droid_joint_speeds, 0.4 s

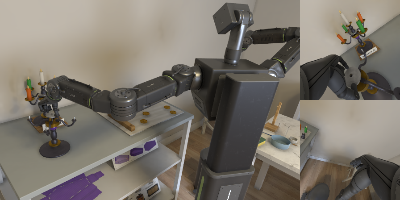R joints -9 128 15 118 99 -46 46, 482 -300 1184, 0 0 -100, 100 0 0, 81, tips 13 -10 103, 18 89 104, 3 90 105, -11 90 102, -24 88 86. L joints 105 125 -99 79 85 -55 -4, 188 761 1009, 2 -2 -100, -73 -68 0, 28, tips 13 -12 91, 13 -68 92, 5 -38 53, -9 -36 47, -19 -35 43. Torso joints 769. Base. Camera -803 594 1543, 87 -25 -42, -24 -97 9

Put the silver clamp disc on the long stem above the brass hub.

[0.00, 0.00, 0.00, 0.00, 0.00, 0.00, 0.00, 0.00, 0.000, 0.000, 0.000, 0.000, 0.000, 0.000, 0.000, 0.000, 0.000, 0.000, 0.000, 0.000, 0.000, 0.000, 0.000, 0.07, -0.04, -0.01, -0.15, 0.18, -0.08, -0.12, 0.83, 0.000, 0.000, 0.000, 0.000, 0.000, 0.000, 0.000, 0.000, 0.000, 0.000, 0.000, 0.000, 0.000, 0.000, 0.000, 0.000, 0.000, 0.000, 0.000]
